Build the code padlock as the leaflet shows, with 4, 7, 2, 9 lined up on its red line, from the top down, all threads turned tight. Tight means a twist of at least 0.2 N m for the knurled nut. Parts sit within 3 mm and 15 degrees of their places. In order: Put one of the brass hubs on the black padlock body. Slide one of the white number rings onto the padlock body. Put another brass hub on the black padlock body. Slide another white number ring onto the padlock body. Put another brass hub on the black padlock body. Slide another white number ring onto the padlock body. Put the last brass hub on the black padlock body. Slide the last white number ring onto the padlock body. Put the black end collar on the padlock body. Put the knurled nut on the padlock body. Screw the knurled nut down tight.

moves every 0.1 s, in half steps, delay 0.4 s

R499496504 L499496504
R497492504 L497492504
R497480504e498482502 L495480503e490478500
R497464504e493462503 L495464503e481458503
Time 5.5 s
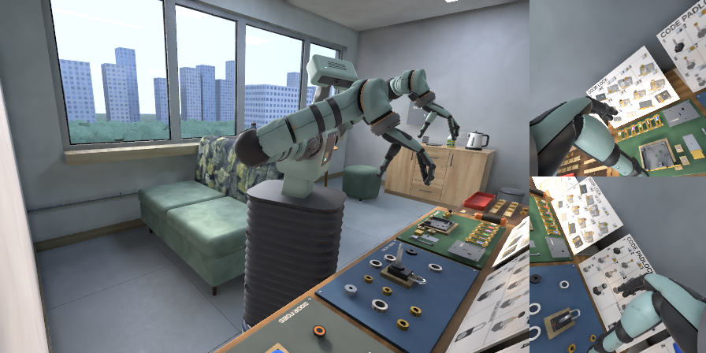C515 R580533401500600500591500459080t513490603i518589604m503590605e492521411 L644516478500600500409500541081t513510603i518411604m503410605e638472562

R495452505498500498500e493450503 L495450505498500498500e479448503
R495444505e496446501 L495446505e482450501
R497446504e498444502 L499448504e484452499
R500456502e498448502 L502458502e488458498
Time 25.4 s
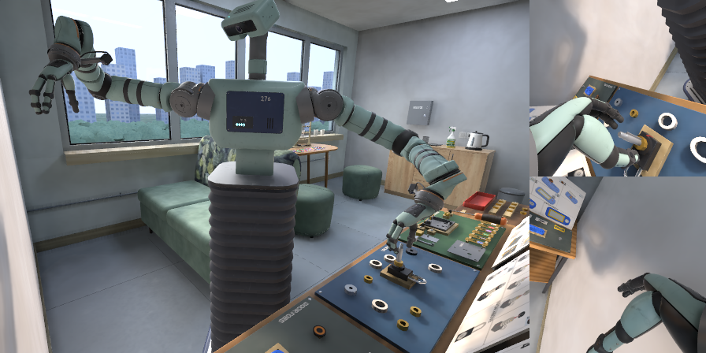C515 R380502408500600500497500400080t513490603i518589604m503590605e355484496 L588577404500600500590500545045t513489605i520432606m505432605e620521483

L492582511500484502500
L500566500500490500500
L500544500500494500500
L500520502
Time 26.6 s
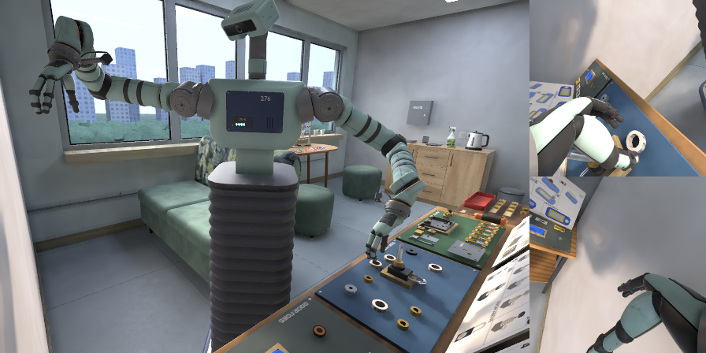C515 R380502409500600500497500400080t513490603i518589604m503590605e355484496 L579592416499600500574500567046t513490605i520431606m506432605e617528497

L542498527498442500500e477514567
L542496527500444500500e471520562
L533498520500456500500
L522498512500470498500
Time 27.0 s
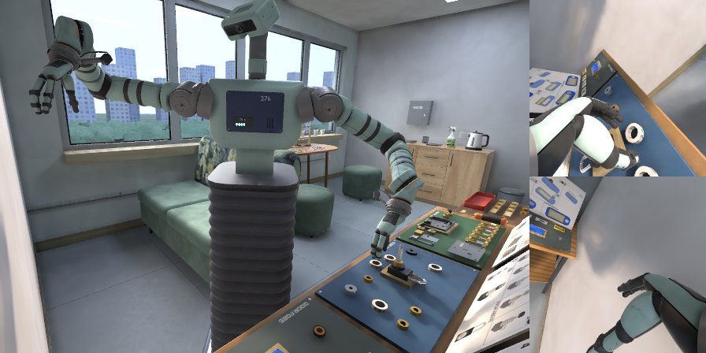C515 R380502408500600500497500400080t513490603i518589604m503590605e355484496 L583591418500600500562500578046t513490605i520431605m506432605e617526502

L511498506500484498500
hold
hold
hold
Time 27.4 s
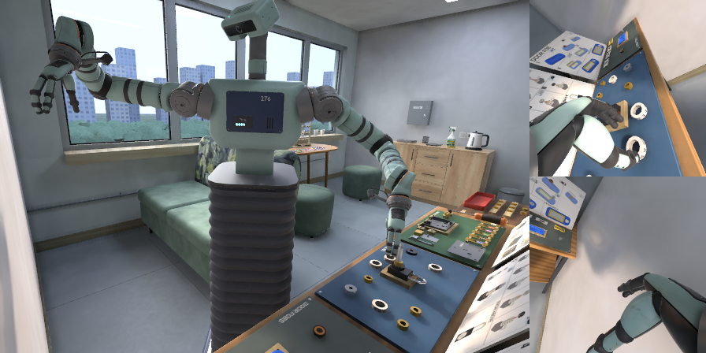C515 R380502409500600500497500400080t513490603i518589604m503590605e355484496 L592591424499600500524500597046t513490605i520431606m506432605e611530516

hold
hold
L498498498
hold
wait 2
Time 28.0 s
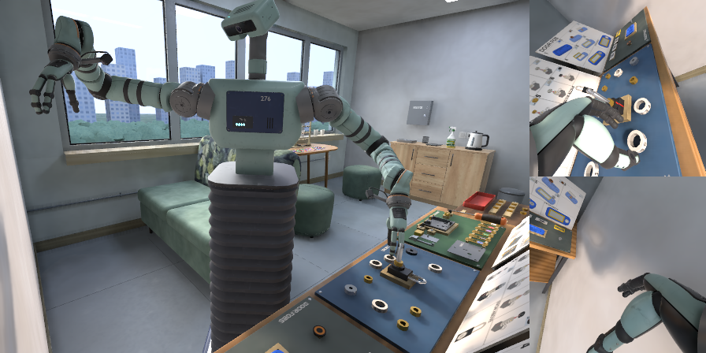C515 R380502409500600500497500400080t513490603i518589604m503590605e355484496 L593591424500600500520500598046t513490605i520431606m506432605e610531517

L500508500t500499500i499500500m500501500
L500518500t500495500i499503500m500503500
L500522500t500498500i500502500
L500522500t500497500
L502520502t500493499i500504499m500504499
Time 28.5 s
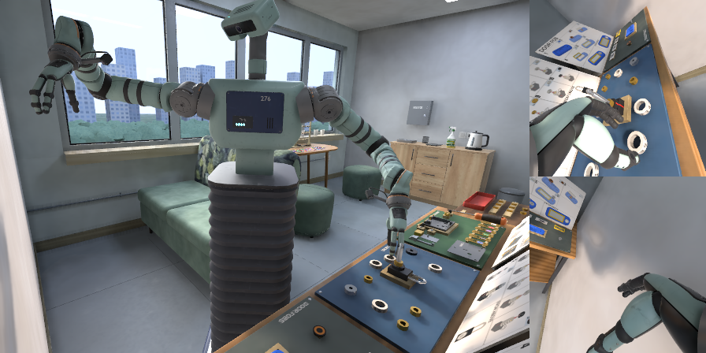C515 R380502409500600500497500400080t513490603i518589604m503590605e355484496 L593591424500600500520500598046t513490605i520431606m506432605e610531516

L502516502t500498500i500501500m500501500
L500508500t500501500i500501500
Lt500503500
hold
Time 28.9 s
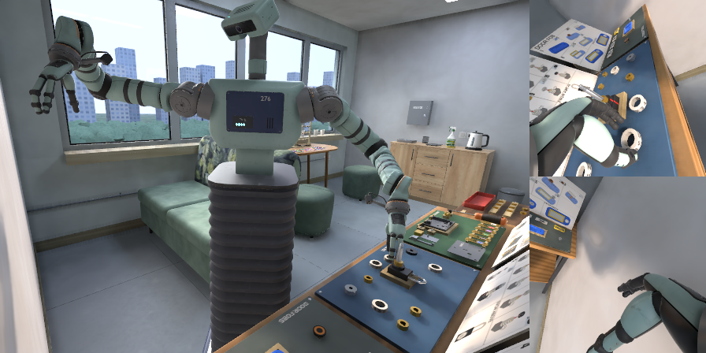C515 R380502409500600500497500400080t513490603i518589604m503590605e355484496 L593597424500600500520500598041t513487605i520433605m506434605e608534516

hold
Lt500497500i500503500m500503500
Lt500495500i500505500m500505500
Li500505500m500505500
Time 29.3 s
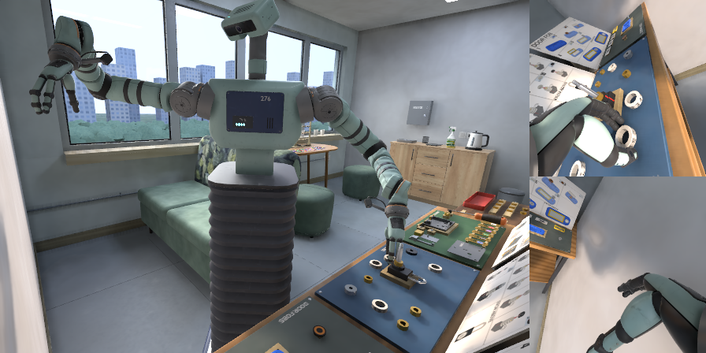C515 R380502409500600500497500400080t513490603i518589604m503590605e355484496 L593599424500600500520500598039t513487604i520435605m506436605e608535516

Lt500495500i500505500m500505500
Lt500496500i500505500m500505500
Lt500501500i500505500m500501500
Lt500499500i500501500m500501500
Lt500493498i499502499m499503498
Lt501485497i499504499m499506498
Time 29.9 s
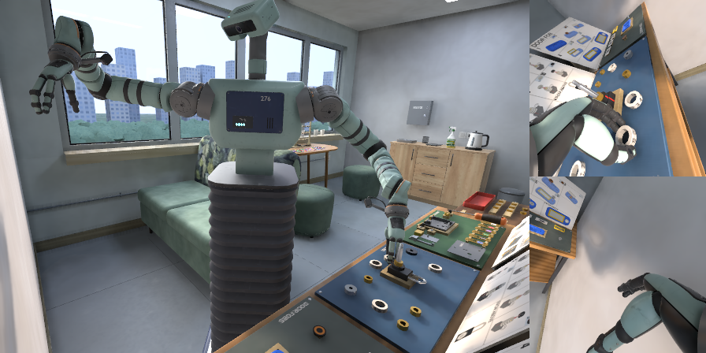C515 R380502409500600500497500400080t513490603i518589604m503590605e355484496 L593599424500600500520500598028t513482605i520441605m506441606e608535516

Lt501487497
L500496500i499505499m500506498
L500486500i499506499m500507498
L502472500
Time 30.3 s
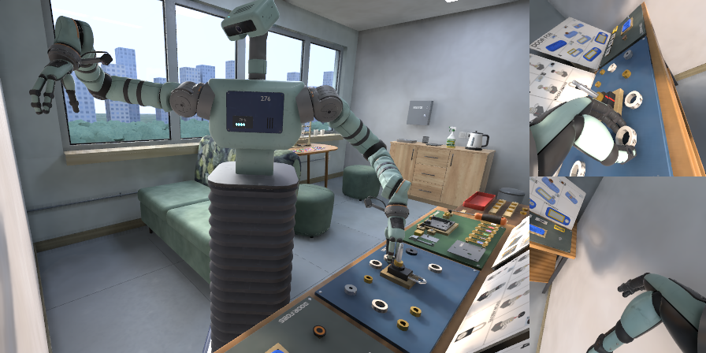C515 R380502409500600500497500400080t513490603i518589604m503590605e355484496 L593599424500600500520500598027t513482604i520442605m505442605e608535516

L501458496500496500500t500489498
L499446494500492500500t500488497i499507498
L498428489500488500500
L495414483500482500500t501486497m500507498
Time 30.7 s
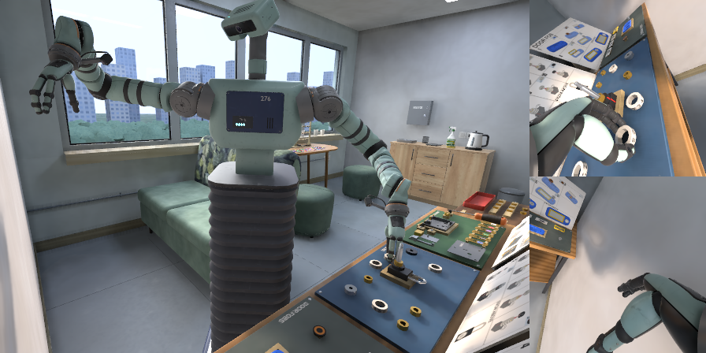C515 R380502409500600500497500400080t513490603i518589604m503590605e355484496 L593596424500600500520500598026t513480604i520442606m505442605e609533516

L491414470500478500500t501484496i499507498m500508497e513494472
L490426454500476500500
L486460439500478500500
L485492431500482500500
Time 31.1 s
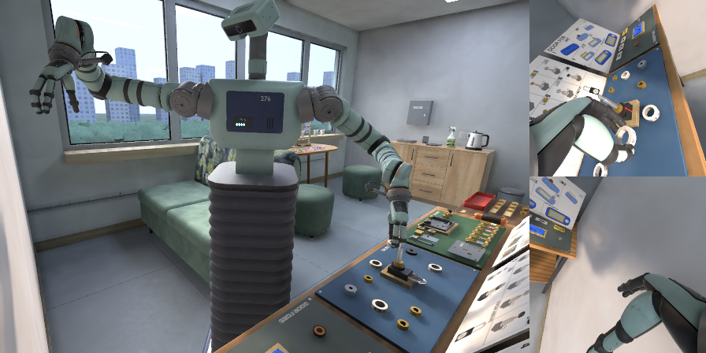C515 R380502409500600500497500400080t513490603i518589604m503590605e355484496 L592583422500600500513500599025t512481604i520443605m505443605e611530516

L487504443500488500500
L492504464500492500500
L497500483
L498498498
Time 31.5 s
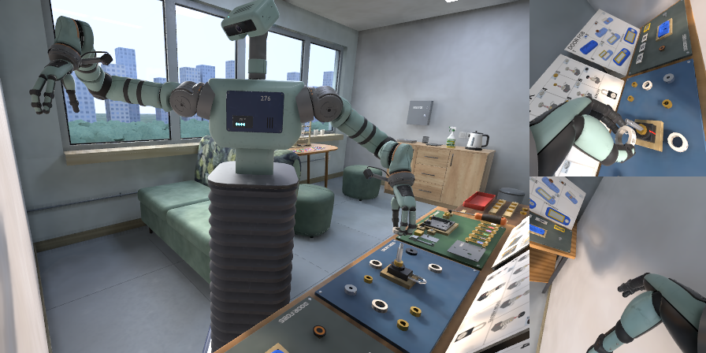C515 R380502409500600500497500400080t513490603i518589604m503590605e355484496 L589572411500600500496500600025t513481604i520443605m505443605e614531506

hold
L500498502
L500500500
L500512500
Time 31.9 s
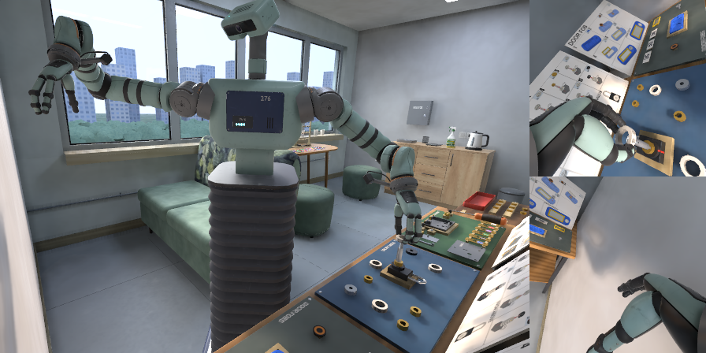C515 R380502408500600500497500400080t513490603i518589604m503590605e355484496 L588573404501600500490500600025t513481604i520443605m505443605e613535496

L502526500500502502500
L502540500
L500546502
L500544502
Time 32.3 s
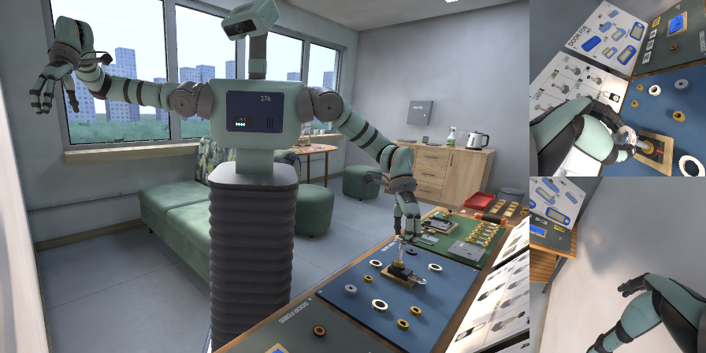C515 R380502409500600500497500400080t513490603i518589604m503590605e355484496 L588573404500600500491500600025t513481604i520443605m505443605e612535496

L500538500
L500526500
L500516500
L502514500
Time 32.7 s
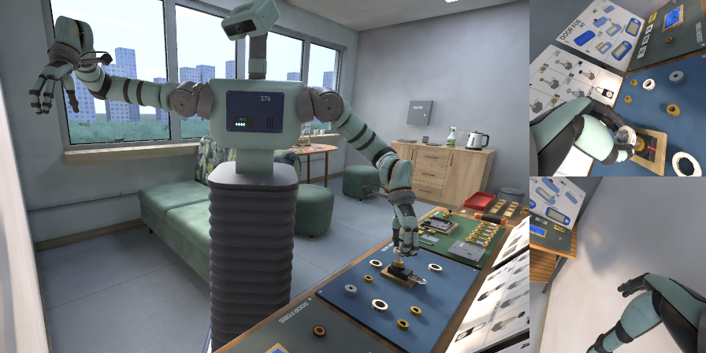C515 R380502409500600500497500400080t513490603i518589604m503590605e355484496 L588583404499600500492500600025t513481604i520443605m505443605e610539497

L502512500498498500500
L500506502
hold
hold
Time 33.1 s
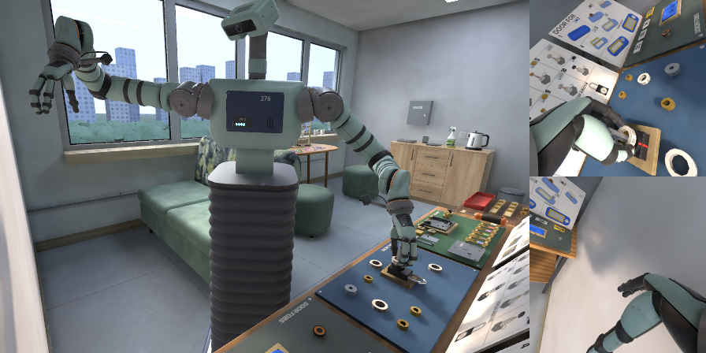C515 R380502409500600500497500400080t513490603i518589604m503590605e355484496 L588589404500600500492500600025t512481604i520443605m505443605e607542498

hold
Lt500492498i500504499m500504499
L502498500t501500500i500500501m500501500
Lt500501500i500499500m500499500
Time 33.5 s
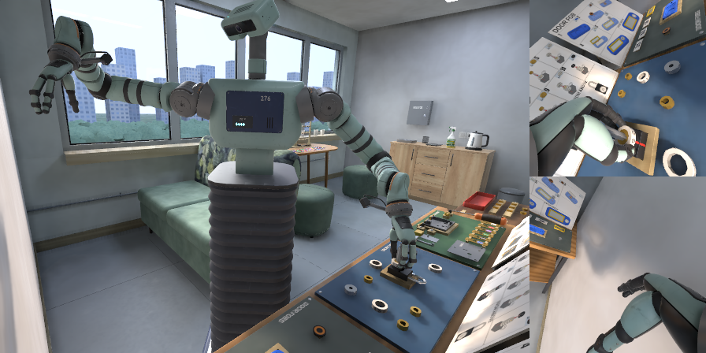C515 R380502409500600500497500400080t513490603i518589604m503590605e355484496 L588590404500600499491501600027t512482604i520442606m505442605e606543498

Lt500501500i500498500m500498500
Lt500502500i500498500m500498500
Lt500502500i500497500m500497500
Lt500507500i500492500m500492500
Lt500506500
Lt500504500
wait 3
